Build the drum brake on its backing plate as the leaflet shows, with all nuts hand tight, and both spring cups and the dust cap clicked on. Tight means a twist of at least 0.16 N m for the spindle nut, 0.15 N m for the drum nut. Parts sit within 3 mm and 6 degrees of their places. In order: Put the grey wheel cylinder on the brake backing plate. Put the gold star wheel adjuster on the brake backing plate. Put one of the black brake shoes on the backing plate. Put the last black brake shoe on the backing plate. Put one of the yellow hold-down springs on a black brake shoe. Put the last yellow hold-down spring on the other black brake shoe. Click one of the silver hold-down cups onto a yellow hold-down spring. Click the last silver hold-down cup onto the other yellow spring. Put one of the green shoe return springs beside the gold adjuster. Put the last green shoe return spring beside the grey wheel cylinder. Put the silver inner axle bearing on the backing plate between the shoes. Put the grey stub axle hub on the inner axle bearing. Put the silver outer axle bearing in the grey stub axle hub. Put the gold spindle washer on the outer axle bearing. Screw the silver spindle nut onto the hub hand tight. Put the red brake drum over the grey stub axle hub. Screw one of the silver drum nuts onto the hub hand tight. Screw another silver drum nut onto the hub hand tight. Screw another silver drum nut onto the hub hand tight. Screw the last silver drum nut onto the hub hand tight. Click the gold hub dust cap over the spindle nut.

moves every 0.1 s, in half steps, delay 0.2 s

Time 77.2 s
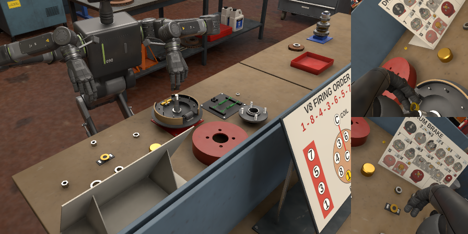C535 R420646502500600500553500416044t515517625i523576625m507576625r490541566l479539560e330616521 L502657534500600499472501596007t515465624i525441625m506445625r490457558l479459552e545622619

L547568538502482501500
L526562521
L509544510
L500520504501500498500
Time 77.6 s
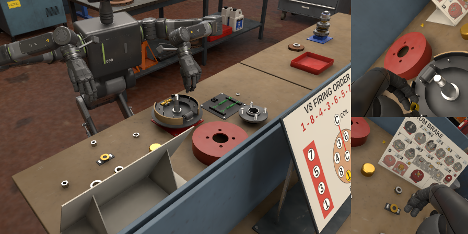C535 R420646503500600500553500415044t515517625i523576625m507576625r490541566l479539560e330616521 L515668545500600500455500589007t515465624i525441625m506445625r490457558l479459552e549628633

hold
L497496501
hold
hold
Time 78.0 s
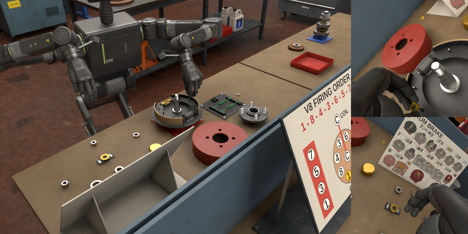C535 R420646502500600500553500415044t515517625i523576625m507576625r490541566l479539560e330616521 L517674546500600500454500589007t515465624i525441625m506445625r490457558l479459552e550631634

hold
L499498502
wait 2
L499500502t502493499i498506499
L500502500497500501500
L500504500
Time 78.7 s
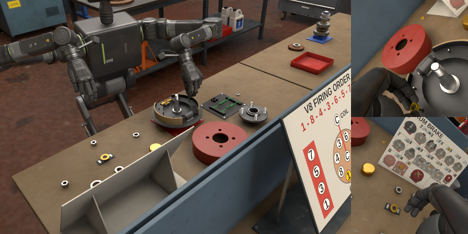C535 R420646502500600500553500416044t515517625i523576625m507576625r490541566l479539560e330616521 L516674546500600500454500589007t515465624i525441625m506445625r490457558l479459552e550631634

L501506503e499498502
L499510504
L499510502
L499510502
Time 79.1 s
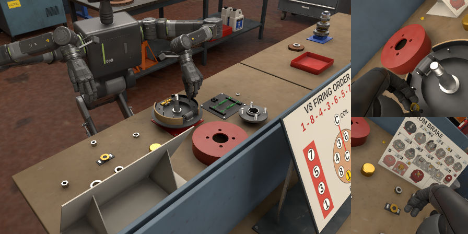C535 R420646502500600500553500416044t515517625i523576625m507576625r490541566l479539560e330616521 L517675546500600499454501589007t516466625i524441626m506445625r490457558l479459552e550632634

L499510502
L499512502
L499512502i499506497m500501500
L501510503
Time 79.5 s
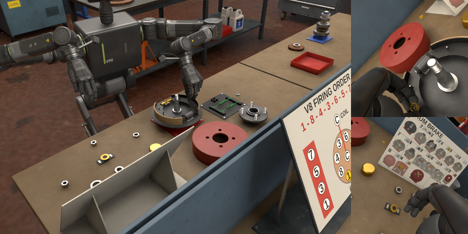C535 R420646502500600500553500416044t515517625i523576625m507576625r490541566l479539560e330616521 L516678546500600499454501589007t516466625i524441626m506445625r490457558l479459552e550633634

L501510503
L499510502
hold
L499498502
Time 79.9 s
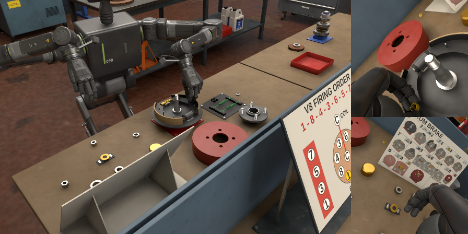C535 R420646502500600500553500415044t515517625i523576625m507576625r490541566l479539560e330616521 L517680546500600499454501589007t516466625i524441625m506445625r490457558l479459552e550634635

hold
hold
hold
hold
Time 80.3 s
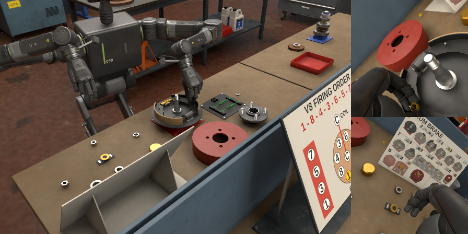C535 R420646502500600500553500416044t515517625i523576625m507576625r490541566l479539560e330616521 L517680546500600499454501589007t516465625i524441625m506445625r490457558l479459552e550634634

hold
Lt501494498i499505499
Lt500498500i500502500m500501500
Lt500501500i500499500m500499500
hold
Lt500502500i500498500m500498500
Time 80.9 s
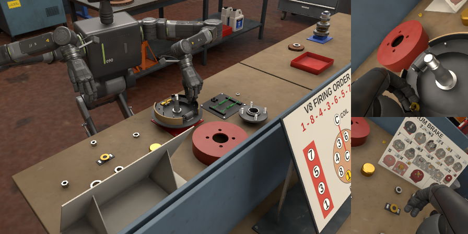C535 R420646502500600500553500415044t515517625i523576625m507576625r490541566l479539560e330616521 L517680546500600499454501589008t516466625i524441626m506445626r490457558l479459552e550634634

Lt500503500i500498500m500497500
Lt500505500i500496500m500495500
Lt500505500i500498500
Li500500499m500498500
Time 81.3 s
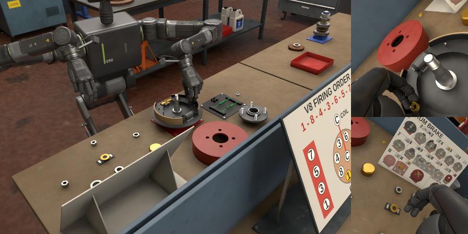C535 R420646502500600500553500415044t515517625i523576625m507576625r490541566l479539560e330616521 L517680546500600499454501589013t515468625i524438626m506442625r490457558l479459552e550634634

Lt500503500
L499496504i500501500
L499488504
L499478504
L501466503t499500500
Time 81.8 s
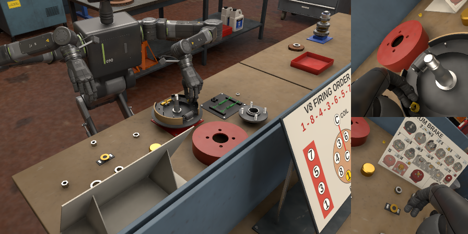C535 R420646502500600500553500415044t515517625i523576625m507576625r490541566l479539560e330616521 L517680546500600499454501589018t516471625i524437625m506439625r490457558l479459552e550634634

L501460503t500498500m500498500r500500502l500500502
L499470502r500500503l500502503
L499486502t500498500r500502506
Li499499500l501502503
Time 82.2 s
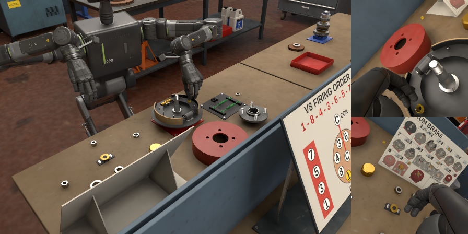C535 R420646502500600500553500416044t515517625i523576625m507576625r490541566l479539560e330616521 L517675546500600499454501589019t515472625i524438625m506439625r490457558l479459553e550632635

Lt499499500r500502503l500500502
Lr500500502l500500502
L499490502r500500502l500500502
L499476502
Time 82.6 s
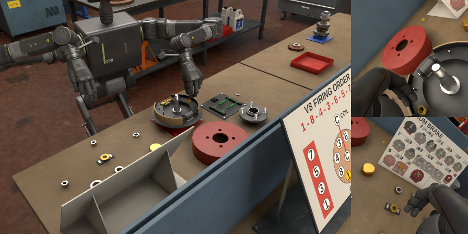C535 R420646502500600500553500416044t515517625i523576625m507576625r490541566l479539560e330616521 L516674546500600499454501589018t515470625i524437625m506437625r490460564l479462557e550631634

L499464502
L499460502l500499501
L499468502
L499482502
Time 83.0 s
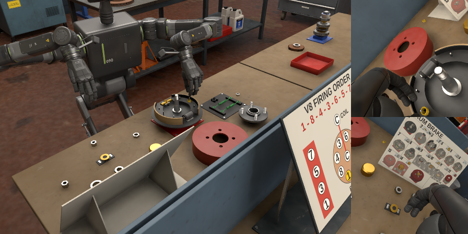C535 R420646502500600500553500416044t515517625i523576625m507576625r490541566l479539560e330616521 L516670546500600499454501589018t515470625i523437625m506437625r490460566l479462559e550630634

hold
hold
hold
B506503500
B518508500
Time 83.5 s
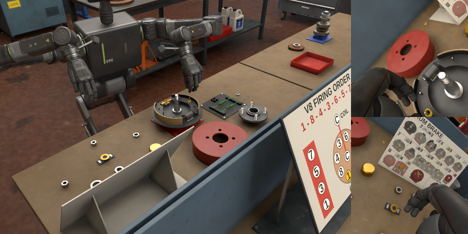C535 R420646502500600500553500415044t515517625i523576625m507576625r490541566l479539560e330616521 L516666546500600499454501589018t515470625i523437625m506437625r490460566l479461559e549628634

L504500500 B531515499
B542520499
B550524499
B555526499
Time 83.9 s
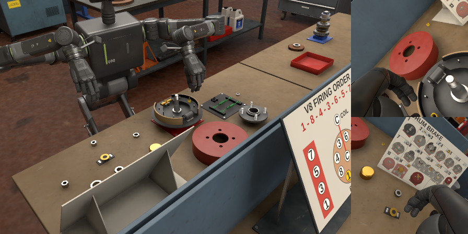C535 R425645500501600499553499415044t515517625i523576625m507576625r490541566l479539560e336616517 L521665543501600499454502589018t515470625i523437625m506437625r490460566l479461559e556628630

B555526498
B552524498
B544521499
B534516500
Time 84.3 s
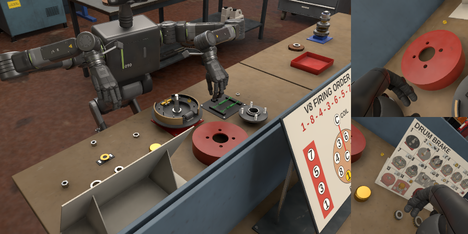C535 R447646486500600500553500415044t515517625i523576625m507576625r490541566l479539560e357616505 L544666529500600499455501589018t515470625i523437625m506437625r490460566l479461559e577628617

B520510500
hold
hold
hold
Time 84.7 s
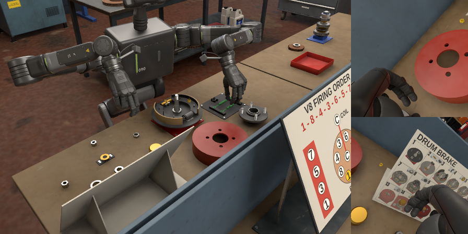C535 R462646477499600500553500415044t515517625i523576625m507576625r490541566l479539560e370616497 L558666520499600499455500589018t515470625i523437625m506437625r490460566l479461559e591628608

hold
hold
hold
hold
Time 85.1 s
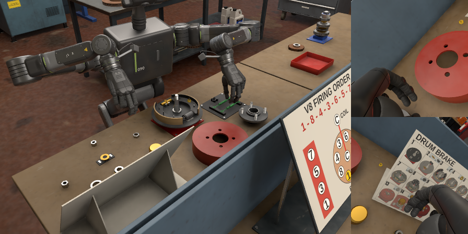C535 R460646478500600499553499415044t515517625i523576625m507576625r490541566l479539560e370616497 L557665521500600499455501589018t515470625i523437625m506437625r490460566l479461559e591628608

hold
R521504502500502500500t500501500m500499500
R548514500500504500500t500505500i501495500m500495500
R579526495500506500500 L502500501
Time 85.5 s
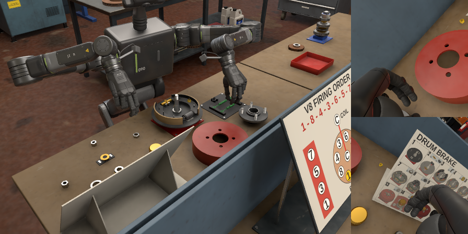C535 R461646478500600500553500415044t515517625i523576625m507576625r490541566l479539560e370616497 L557666520500600499455501589018t515470625i523437625m506437625r490460566l479461559e591628608

R595530495500508500500t500505500i500495500m500495500
R605534495500508500500t500505500i500495500m500496500
R607534495498510499500t500502500i500499500m500499500e610476467
R607534495498510499500t500507498i500497499m500497499r500500498l500500498
